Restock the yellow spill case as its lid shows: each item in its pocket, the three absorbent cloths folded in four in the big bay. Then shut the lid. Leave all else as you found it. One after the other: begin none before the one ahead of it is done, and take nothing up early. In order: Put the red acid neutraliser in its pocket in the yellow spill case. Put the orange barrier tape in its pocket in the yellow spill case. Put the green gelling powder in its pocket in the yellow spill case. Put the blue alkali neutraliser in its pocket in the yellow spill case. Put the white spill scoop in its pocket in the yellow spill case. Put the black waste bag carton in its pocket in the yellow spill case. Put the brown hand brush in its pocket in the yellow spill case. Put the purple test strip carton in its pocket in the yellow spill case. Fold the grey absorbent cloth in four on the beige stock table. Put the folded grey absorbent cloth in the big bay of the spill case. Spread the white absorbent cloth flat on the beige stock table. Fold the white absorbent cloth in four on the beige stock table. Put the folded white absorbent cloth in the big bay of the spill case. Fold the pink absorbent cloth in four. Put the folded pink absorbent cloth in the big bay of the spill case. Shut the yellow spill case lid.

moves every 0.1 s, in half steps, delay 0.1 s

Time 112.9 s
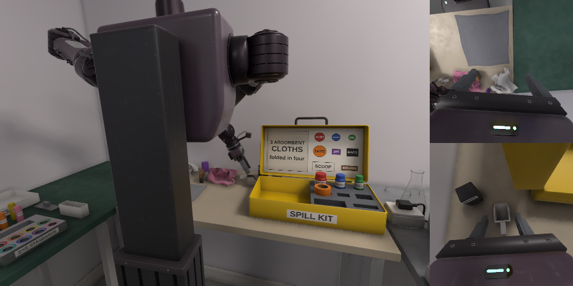C513 R534600514546588492484500401065e531494467 L424541512500600500414500551110e368455466

R502514496
R502514496500498500500
R502514496
R502512496
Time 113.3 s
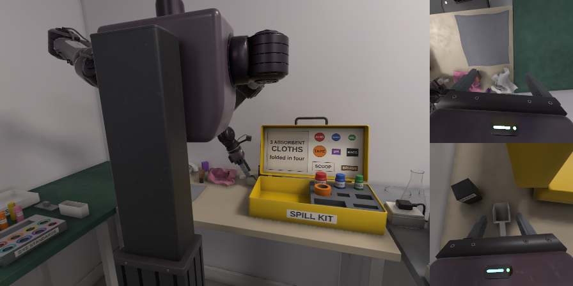C513 R534603514546588493486500401065e531497467 L424541512500600500414500551110e368455466

R500514496
R500514496e492528494
R500514496
R504512496
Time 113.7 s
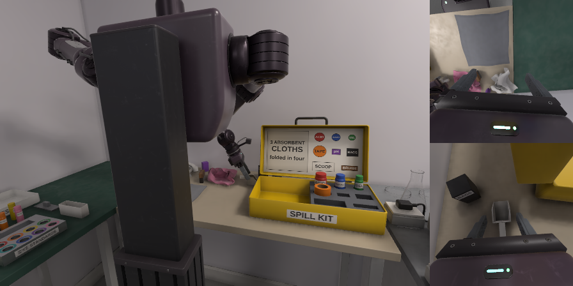C513 R534607514546588493486500401065e530501466 L424541512500600500414500551110e368455466

R502510496
R502508496
R502506496
hold
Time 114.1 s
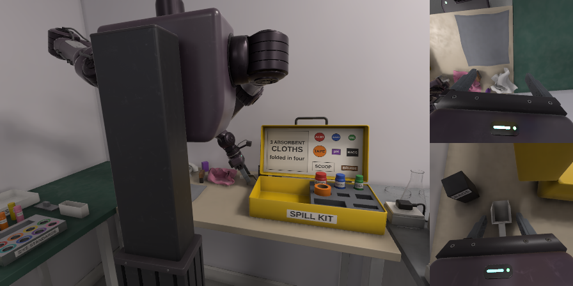C513 R534609514546588493486500401065e529504465 L424541512500600500414500551110e368455466

hold
hold
R502498496500500500493
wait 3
R502498496500500500493
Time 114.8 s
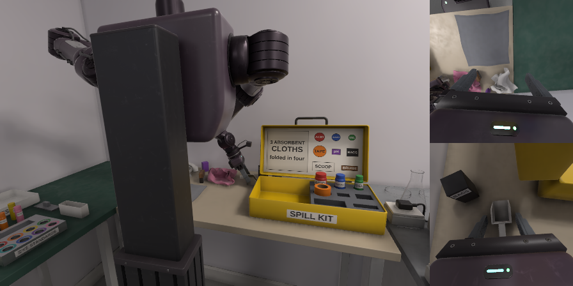C513 R534610514546588493486500401058e529504465 L424541512500600500414500551110e368455466

hold
R502498496500500500493
hold
R502498496500500500493
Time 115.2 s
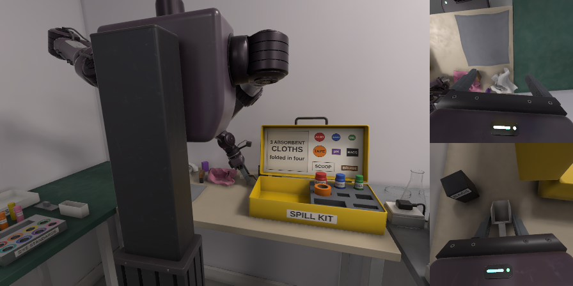C513 R534610514546588493486500401044e528504465 L424541512500600500414500551110e368455466

hold
R500498496502500500493
hold
R502498496
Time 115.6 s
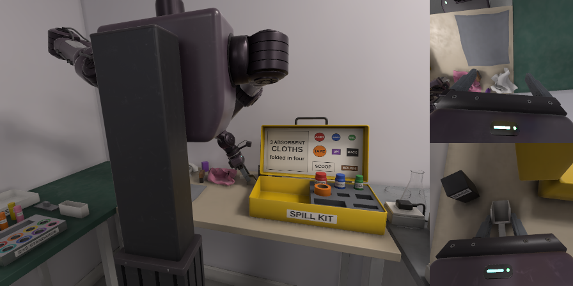C513 R534610514547588494486500401041e528504465 L424541512500600500414500551110e368455466

hold
hold
R498476494
R494454492
R488438482
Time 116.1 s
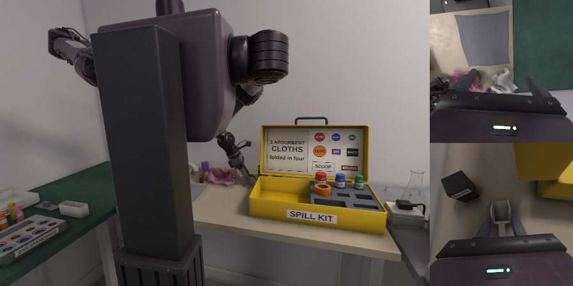C513 R534608514546588494486501401041e530503466 L424541512500600500414500551110e368455466

R481434466
R475444448
R471460432e516450502 Le504498504
R471468426e502442502
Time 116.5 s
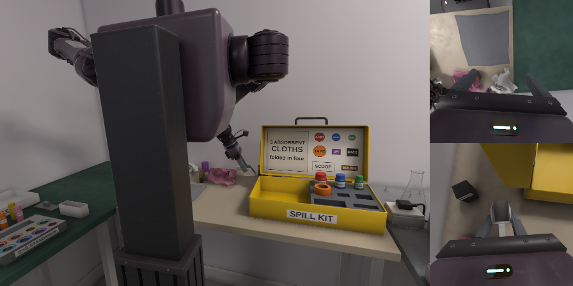C513 R529595508546588494486501401041e538491467 L424541512500600500414500551110e368455466

R473468424e498440498
R477472422e496442496
R489476420498502500500e498448494
R511482422498506500500e516466494
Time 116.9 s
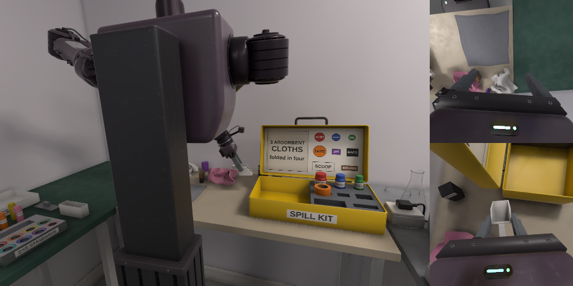C513 R523588491546588495486501401041e538478467 L424541512500600500414500551110e368455466

R533490423498510500500e542482491
R545496427498510502500e550490489
R549498427498508500500
R549496427500510500500
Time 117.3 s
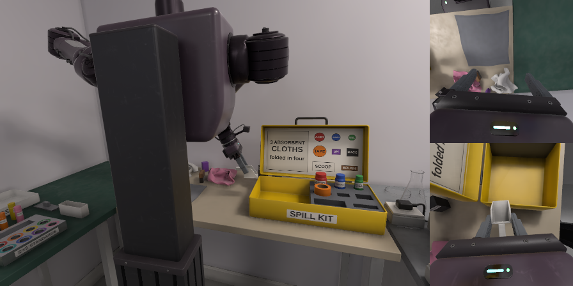C513 R529586475546589491480500402041e546472465 L424541512500600500414500551110e369455466

R549496429500510500500
R549498429500508500500
R549498429500508500500
R549498429500510500500e548492475
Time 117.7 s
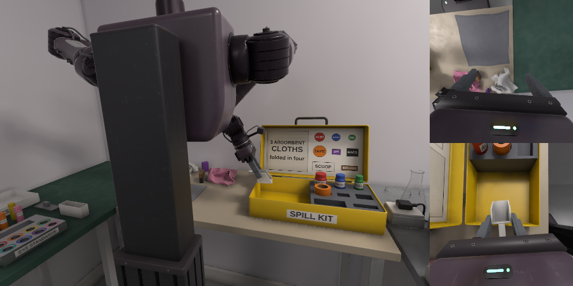C513 R540585459545589488474500403041e558470460 L424541512500600500414500551110e368455466

R551498429500510500500
R557498435498508500500e557502465
R561498441498506500500e561502459
R567500449
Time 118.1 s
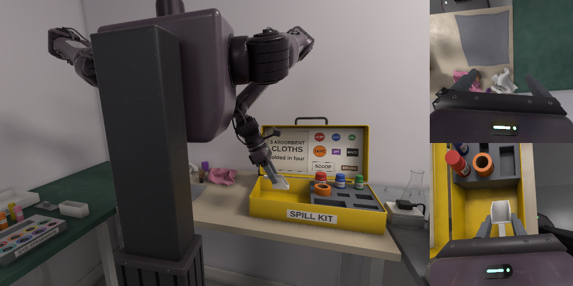C513 R551585445544589485467500406041e570469454 L424541512500600500414500551110e368455466

R573500457e565502441
R575502463e585514419
R575502463e590532397
R577502461e586538377
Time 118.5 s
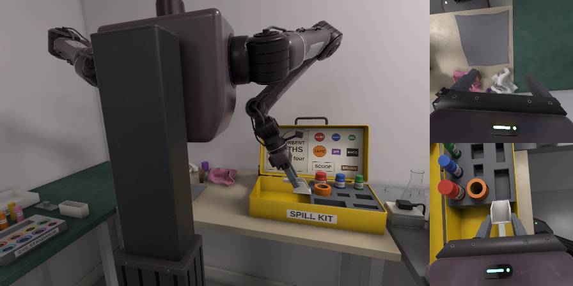C513 R567585435543589484466500406041e587470439 L424541512500600500414500551110e368455466

R575502463e570538369
R567504465e548536377
R558508471e528530400
R534518481e511520452
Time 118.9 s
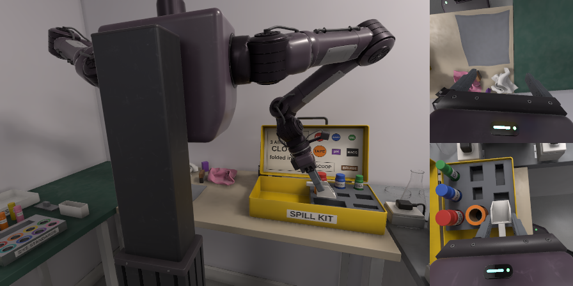C513 R584586427543589484466499406041e603478411 L424541512500600500414500551110e368456466

R512526494e504522494
R502518500
R498506500
hold
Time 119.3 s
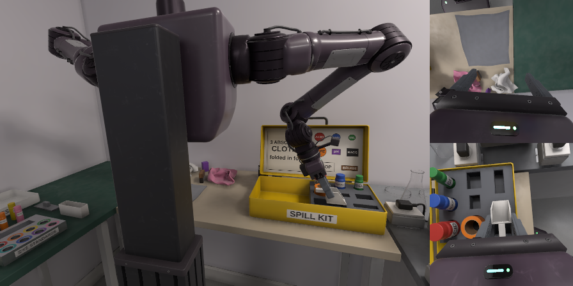C513 R588590425544588484466499406041e604483404 L424541512500600500414500551110e369455466

hold
hold
hold
R498500500
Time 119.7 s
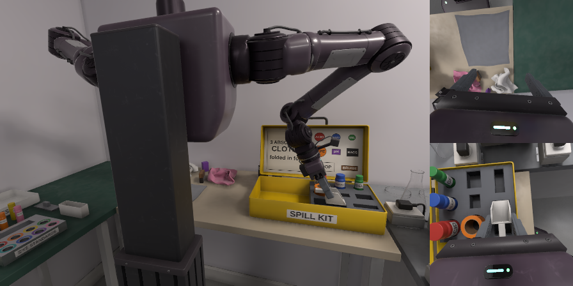C513 R588591425544589484466500406041e604483404 L424541512500600500414500551110e369455466

R496500500
hold
R498498498
hold
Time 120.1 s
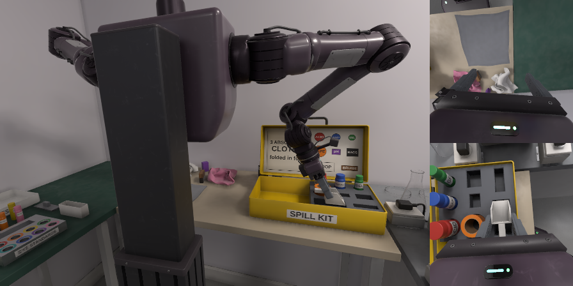C513 R588591426544589484466500406041e604483405 L424541512500600500414500551110e369455466

hold
R500500498
R502504498
R502506498e502510500
R502508496e502514494
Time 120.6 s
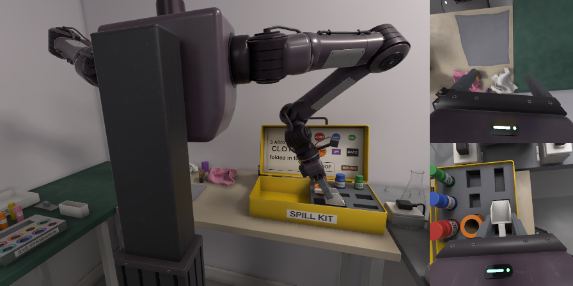C513 R588591426544589484466500406041e604483405 L424541512500600500414500551110e369455466

R502510496e502510500
R500510498e500506506
R498508500e498506508
R498510500e496508506
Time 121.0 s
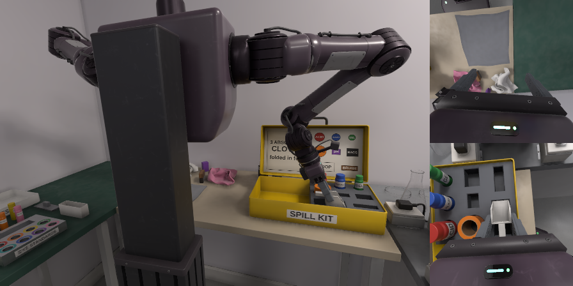C513 R588594425544589484466500406041e604485404 L424541512500600500414500551110e369455466

R500510498e500512500
R500510498e502510500
R498508498e500508504
R498508498
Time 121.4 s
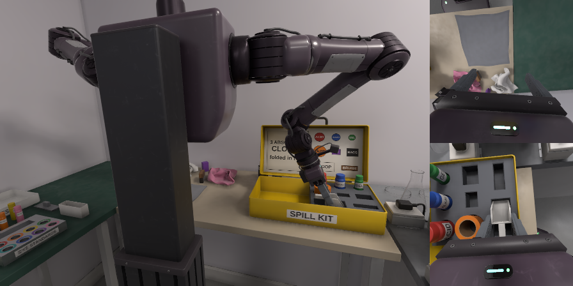C513 R588596425544589484466500406041e604488404 L424541512500600500414500551110e369455466

R500508498
R500498498
hold
hold
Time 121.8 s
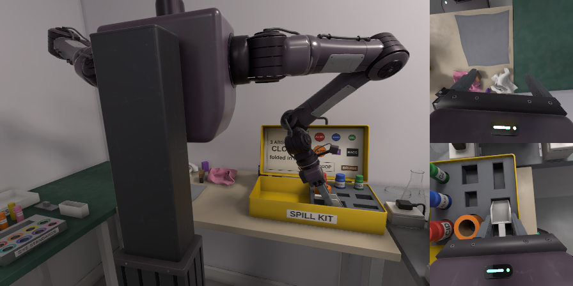C513 R588596426544589484466500406041e604488404 L424541512500600500414500551110e369455466

hold
hold
hold
R498500498500500500515
hold
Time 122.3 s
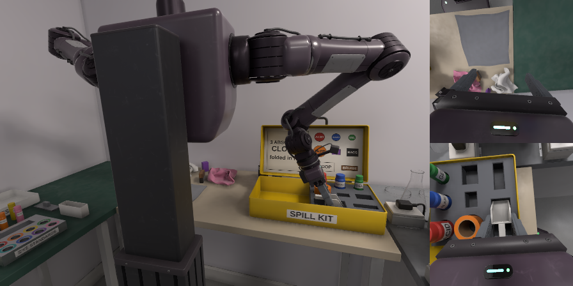C513 R588596425544589484466500406041e604488404 L424541512500600500414500551110e369455466

hold
hold
hold
hold
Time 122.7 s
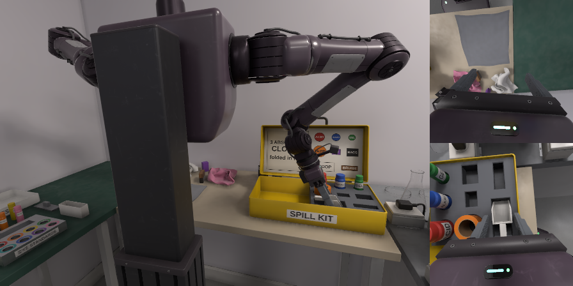C513 R588596426544589484466500406056e604488404 L424541512500600500414500551110e369455466

hold
hold
R496474498500500500510
R488448502
R466440517502498500500e493464542
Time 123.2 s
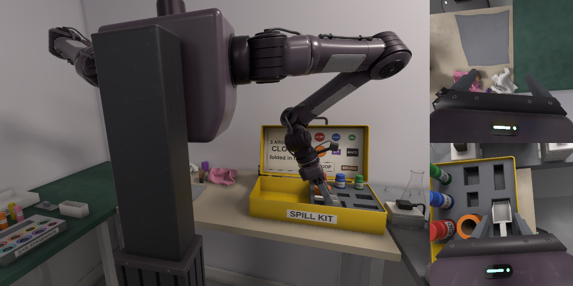C513 R588593426543589484466500406056e605487403 L424541512500600500414500551110e369455466

R448446529500494498500e476444600
R435464541498492496500e458454633
R423482549498492498500e442476635
R415492551500490500500e420476635
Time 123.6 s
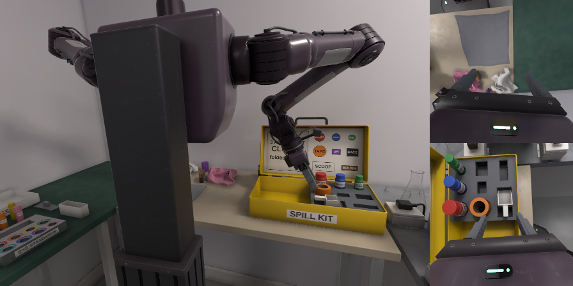C513 R575583433545588486471500404066e600478420 L424541512500600500414500551110e369455466

R417496549500490500500e404462625
R417494549500490500500e394460608
R417494549500490500500e389466588
R417494551500490500500e397476568
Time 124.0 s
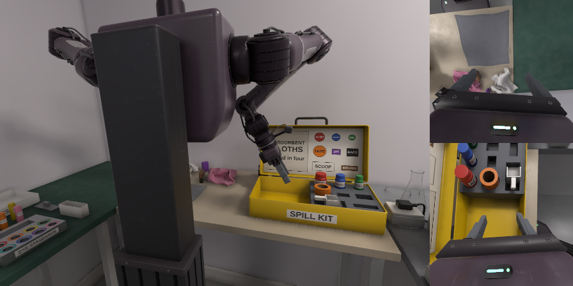C513 R556582445547588490478500402066e579471448 L424541512500600500414500551110e369455466

R421494555500490500500e405480549
R429496563500488500500e409480537
R437498571500488500500e424492527
R447500577500490500500e440504521
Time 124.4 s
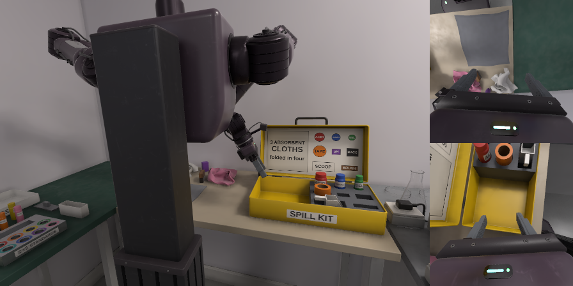C513 R539581459549587494486500401066e556466460 L424541512500600500414500551110e369455466

R453502581500490500500
R455502585502490500500
R455502585502490500500
R455500585500490500500
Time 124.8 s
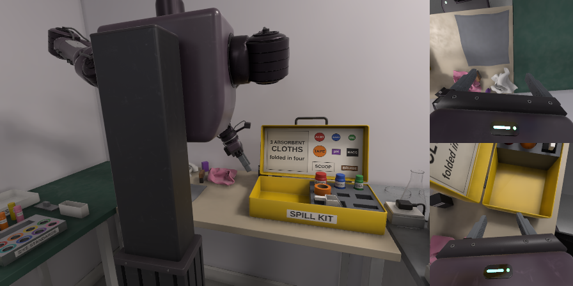C513 R528582477549587497494500400066e543468464 L424541512500600500414500551110e369455466

R455500585500488498500
R459502587502488498500
R469506586502488500500
R503512584502488500500
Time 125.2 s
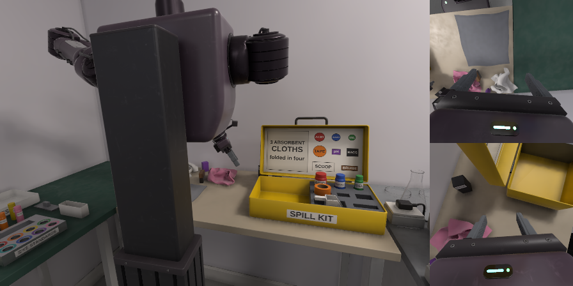C513 R518582497550586501502500400066e530472466 L424541512500600500414500551110e369455466

R537518579502488498500e494536504
R557520575502488498500e512548506
R567522571502488498500e522552506
R571524567502488498500e518554502 Le502500504
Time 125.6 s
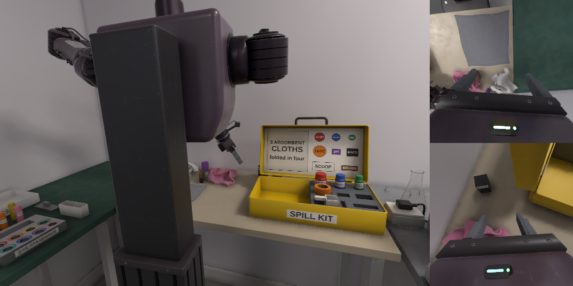C513 R525586516551586506511500401066e527480467 L424541512500600500414500551110e369455466

R569526563502490496500e514560500
R567528547502492498500e520562498 Le504504502
R564526531e524550494
R560524515502498500500e522540494
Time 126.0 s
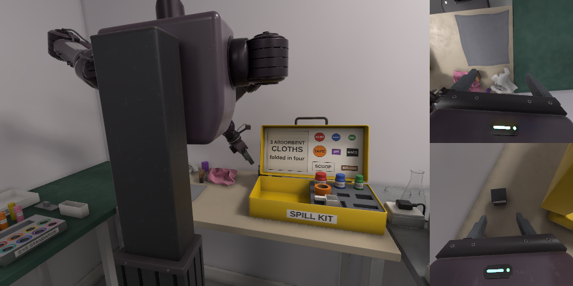C513 R540592529552585509518500402066e532492467 L424540513500600500414500551110e368456465

R544524503e518536494
R526510500502500498500
hold
hold
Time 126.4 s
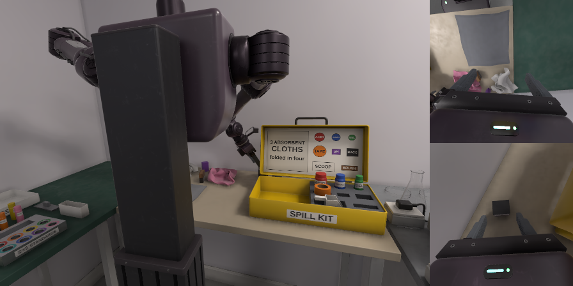C513 R548597531552585510518500402066e536498466 L424541512500600500414500551110e368455466

hold
hold
hold
R504498496
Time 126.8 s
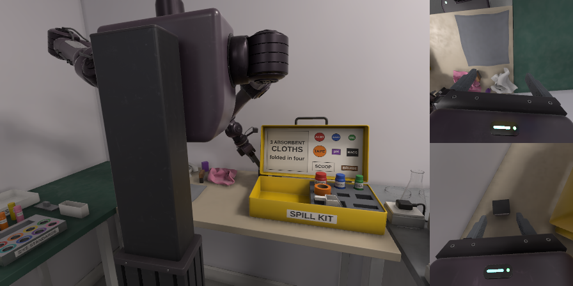C513 R547596531553584510518500402066e536498466 L424541512500600500414500551110e368455466

R506498494
hold
hold
hold
R506506498
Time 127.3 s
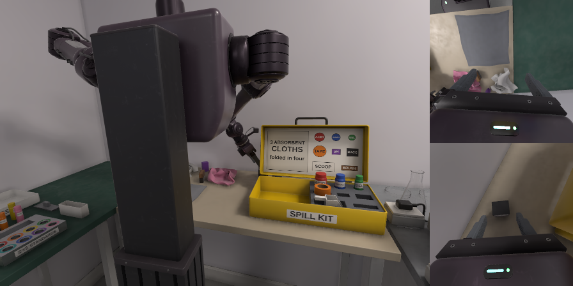C513 R548596530553584510518500402066e537498466 L424541512500600500414500551110e368455466

R512514498
R518520500e498532492
R522522502e498538490
R524526500500500502500e496538492
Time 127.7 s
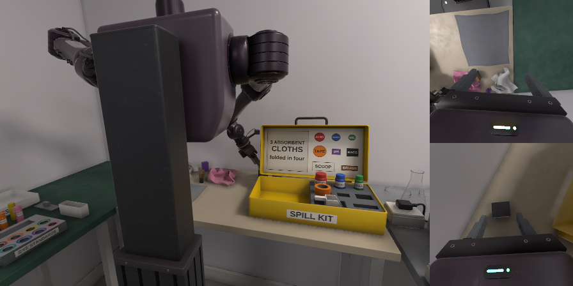C513 R550599531552585510519500402066e537501466 L424541512500600500414500551110e368455466

R522524500e492534492
R518518500e488530492
R512510498
R506504496500498500500
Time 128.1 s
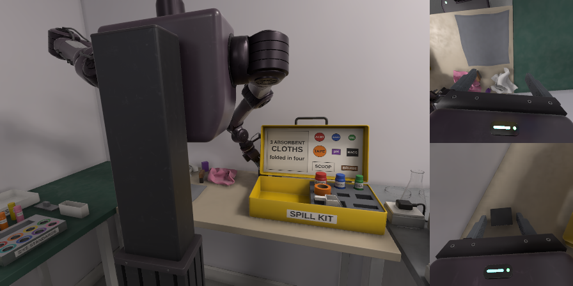C513 R555605532552585510518500402066e537507464 L424541512500600500414500551110e368455466

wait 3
R502498494
hold
R500498492
hold
